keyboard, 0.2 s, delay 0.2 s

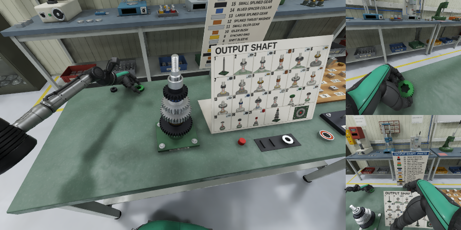R 300 -30 279, -61 79 7, 11 0 99, 96, tips 15 -12 123, 21 106 124, 4 106 125, -13 107 122, -28 104 102. L -192 417 568, 61 79 4, 7 0 -100, 31, tips 16 -13 124, 15 -75 125, 7 -44 71, -10 -40 62, -21 -39 56. Base. Camera 431, -2 75 66, 100 3 0

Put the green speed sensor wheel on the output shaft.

L> r10 x15 middle 0 0 -2 ring 0 0 -2 little 0 -1 -1
